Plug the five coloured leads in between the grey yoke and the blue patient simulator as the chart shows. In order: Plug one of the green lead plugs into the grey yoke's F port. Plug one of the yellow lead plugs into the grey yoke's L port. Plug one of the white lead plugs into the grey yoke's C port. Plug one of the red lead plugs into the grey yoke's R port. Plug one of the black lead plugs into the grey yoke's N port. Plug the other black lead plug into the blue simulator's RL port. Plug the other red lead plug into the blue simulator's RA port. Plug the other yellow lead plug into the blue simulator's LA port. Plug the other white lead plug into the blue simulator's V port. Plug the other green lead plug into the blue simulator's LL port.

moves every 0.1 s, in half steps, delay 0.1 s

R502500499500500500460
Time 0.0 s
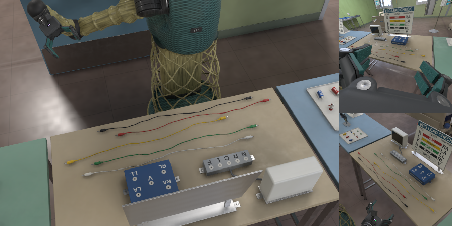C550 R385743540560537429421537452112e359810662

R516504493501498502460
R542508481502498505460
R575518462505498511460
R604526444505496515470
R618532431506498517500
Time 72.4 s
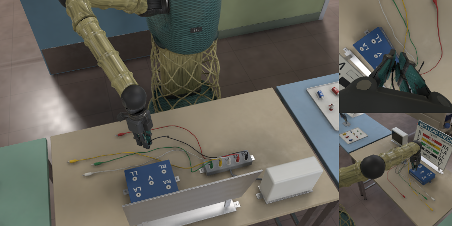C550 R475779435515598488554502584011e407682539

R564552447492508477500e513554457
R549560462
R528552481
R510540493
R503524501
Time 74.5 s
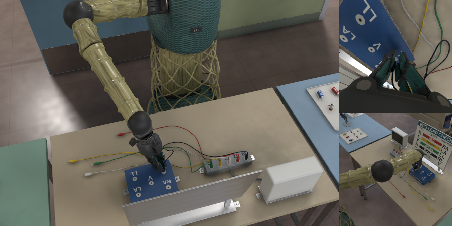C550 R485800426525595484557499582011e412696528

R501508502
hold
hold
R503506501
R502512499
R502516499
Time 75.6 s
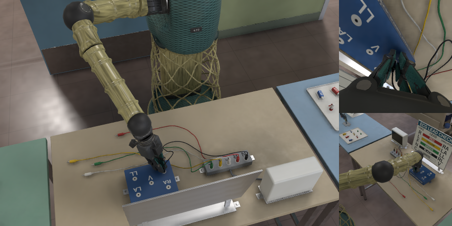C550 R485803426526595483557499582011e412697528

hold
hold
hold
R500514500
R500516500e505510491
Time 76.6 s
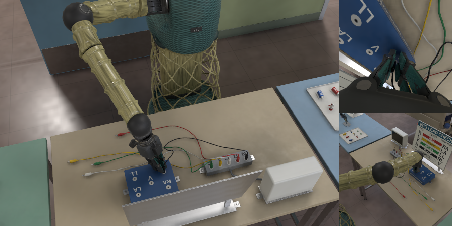C550 R485803426526595483557499582011e411697528

R501498502
hold
R501498502501500502511
hold
hold
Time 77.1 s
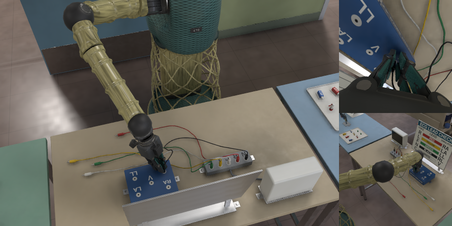C550 R484803426524596485557499582018e412696528

R502500499
hold
hold
hold
hold
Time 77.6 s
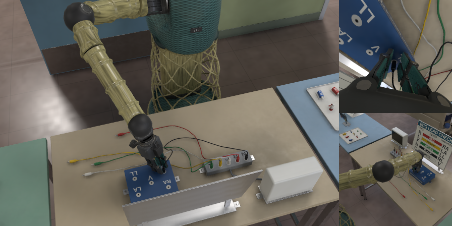C550 R485803426524596485557498582023e412697527

hold
hold
R501498502
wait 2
R503500501
hold
R498488505
R492466510
R478448525500496509500
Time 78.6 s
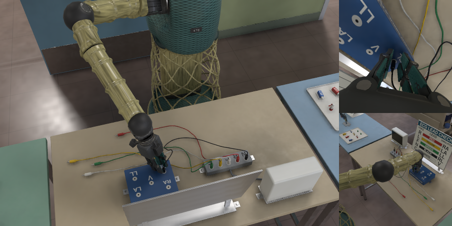C550 R484800427524596485557498582022e411695529

R465438544502490523500e494444536
R460444558505484535506
R459456560508480542500
R460472558508480547500
R460482553507480549500
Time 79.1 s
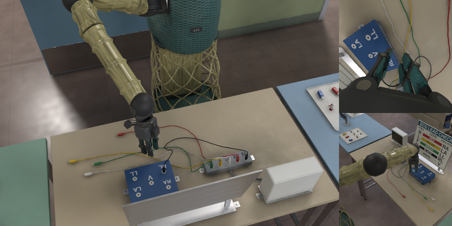C550 R474787441496599490543511589029e415678537

R460486553508478551500e562444511
R460490553510478550500e563452509
R461494550509480549516e567454507
R463498550507480549500e572458505
R463500550507480549500e578464502
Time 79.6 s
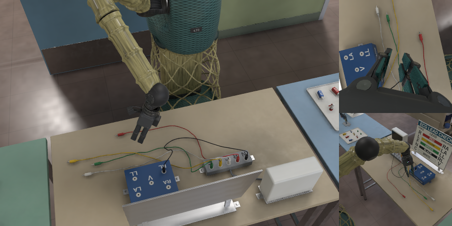C550 R463785455455589491518518597043e431664540

R465504549507480549500e581470500
R463508550507480549500e584476497
R462512548509480549500e586484492
R462518548509480549500e591492487
R462524548507480549500e592504480
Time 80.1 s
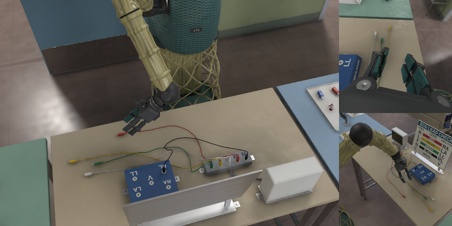C550 R453787468424563485492514599044e453658540

R462534546507480549500e597520471
R463548543506480548500e600538459
R468560536506484541500e590556451
R478568523504488529500e565566449
R484566514503494516500
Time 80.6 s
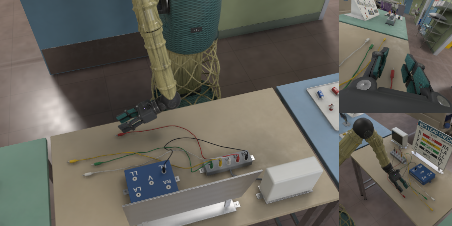C550 R444801478409531473472501596045e475669529

R492550506
R498528501
R501512502
hold
hold
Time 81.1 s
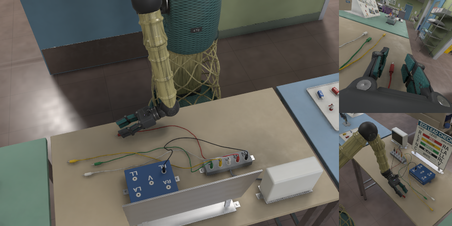C550 R443808478408529473472500596045e478676524

hold
hold
R500502500500500500487
R501506497500502500500
R501510497500504500480
R501512497
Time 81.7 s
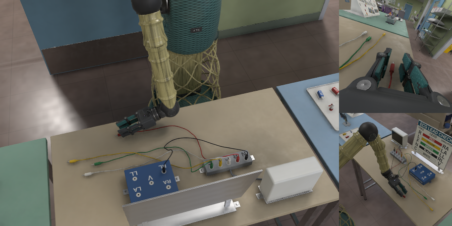C550 R443810478408529474473500596021e478677523

R500510500
R501508502e495508494
R501510502
R500512500
R500510500
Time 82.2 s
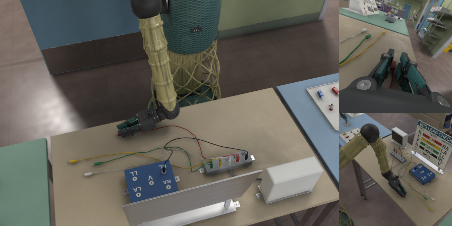C550 R443812478408529475474500596018e478679522

R500500500
hold
hold
hold
hold
hold
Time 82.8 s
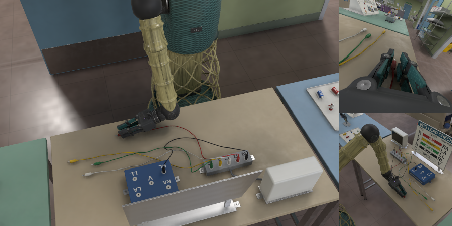C550 R443813478408529475473500596018e478680522

R503500501500500500482
R503502501
hold
R500502500
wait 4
R503480497
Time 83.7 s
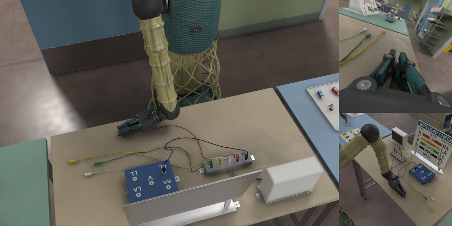C550 R443813478408529475473500596011e479680522

R507456490501500497500
R520428476500504491500e473442538
R533412461496508482500e455432547
R540412447494512472500e439434550
R541422440494516463500e427448542
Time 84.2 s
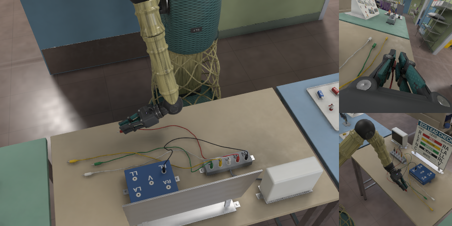C550 R450794470411540479479505598011e470666532

R542432437494518459500e423464533
R541438440492518458500e424478526
R539446441492518458500e423490519
R537450441493518455500e424500512
R534456440493518455500e428510506
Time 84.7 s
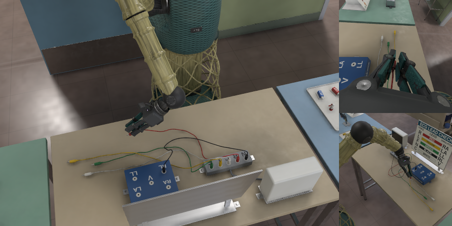C550 R460778453431571489501516599011e450660538

R534460440492520453500e432518500
R535464442492520453500e437524496
R535468442492520453500e440528494
R535474442493520455500e445534490
R534476440492520453500
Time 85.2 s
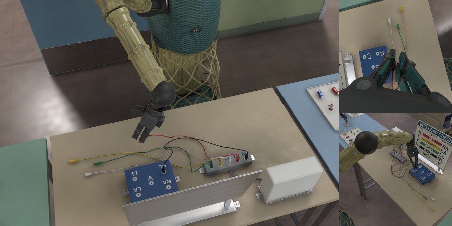C550 R469769439461592493524517596011e437665538

R538480439492520453500
R541486440492520453500
R545496435492520453500
R548504432492520453500
R551524429493520455500e477570464
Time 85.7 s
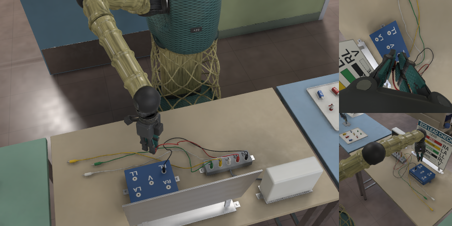C550 R481765420505599490549506587011e426679531

R550548431493518459500
R539580450494512472500
R526600471
R513600490
R504588498e496540482
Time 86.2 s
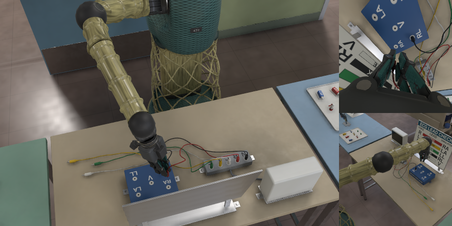C550 R489785408524596485557499582011e426695522

R499566503
R499544503
R503522501
hold
hold
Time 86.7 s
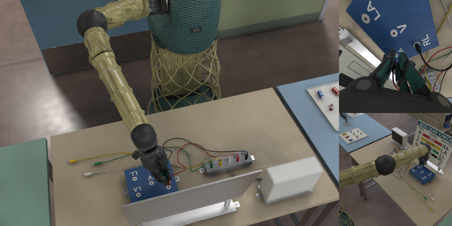C550 R489795408524596485557499582011e426700520

hold
hold
R499506503499500498500
R499510503
R499514503
R501514502
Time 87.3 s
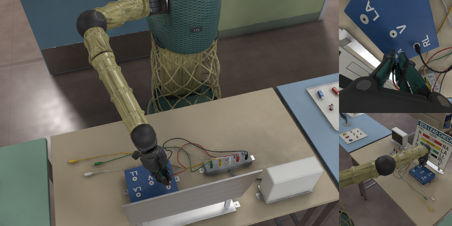C550 R489797409525596484557499582011e425701520

R503514501
R500512500
R500512500
R500510500
R500510500
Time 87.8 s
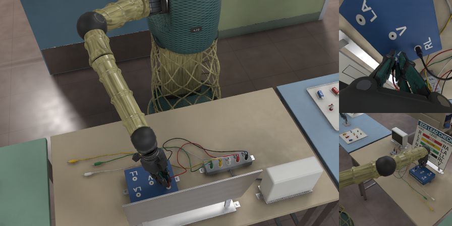C550 R489800409525595484557499582011e425702519

R500510500
hold
hold
R501508502
R501514502
R501518502
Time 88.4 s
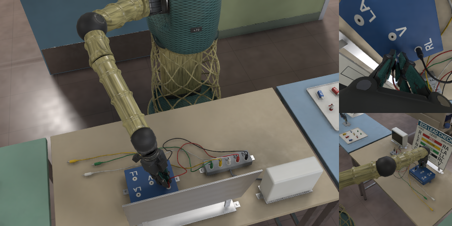C550 R489801409525595484557499582011e425702519

R501520502503500501500
R501522502
hold
hold
R501516502
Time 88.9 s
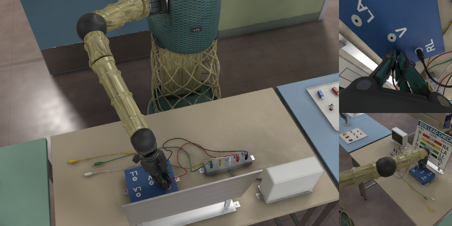C550 R489803409526595483557499582011e424703519

R501518502
hold
R501516502
R501508502
R501498502
hold
R501496502
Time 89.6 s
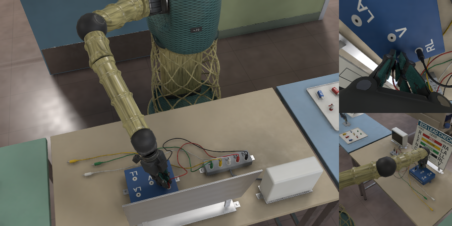C550 R489803409525595484557498582011e425703519

hold
R501498502500500500511
hold
hold
hold
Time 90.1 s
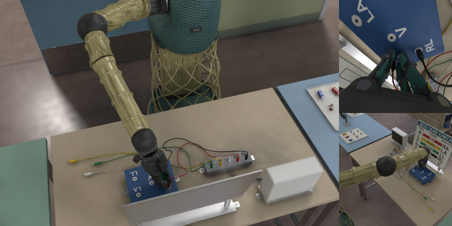C550 R489802409525596484557499582022e425702519

R500500500
hold
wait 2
R494476505
R481450511501498502500
R453428523502496510500e472460530
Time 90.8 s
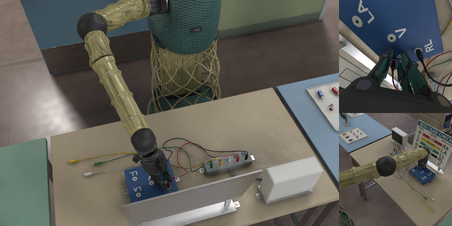C550 R488801409525596484557498582022e424702519

R426424536503490521506
R408434539506486532500
R404450541508482542500
R405466538508478547500
R405476537509478549500e518456520
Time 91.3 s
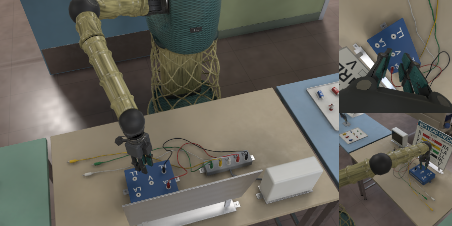C550 R468784418505599489548507588028e420687528

R405486537510478550500e523462516
R408492535511478552516e528462514
R414496533508478551500e531464510
R414498533508478551500e533466509
R412502533508480551500e536472506
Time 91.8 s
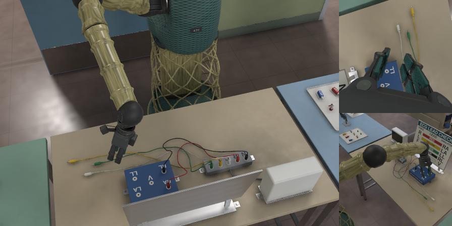C550 R441780428459591493520517597044e425675534

R411508532508478551500e537476503
R410516530510478550500e539480498
R408520531510478550500e541486493
R409528532508478551500e541496488
R409538532507480549500e542508481
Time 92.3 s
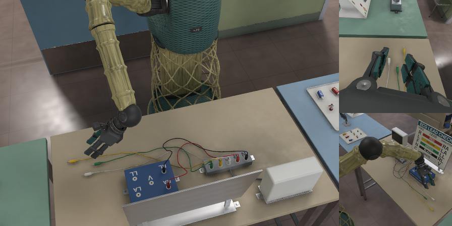C550 R416783437425565487493512599044e434670534

R410556530508480547500e542526468
R417572525506482543500e539544456
R436582518504488529500e525556454
R461580511501494513500e510556460
R481564506e502546471
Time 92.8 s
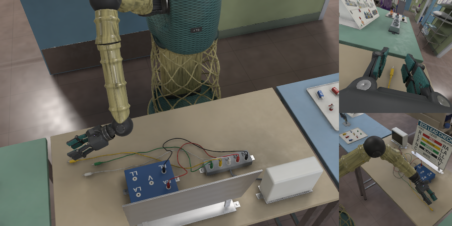C550 R396800443410537477476501597044e441681524

R493544503501500502500e502534479
R501522502e501518488
hold
R501500502
hold
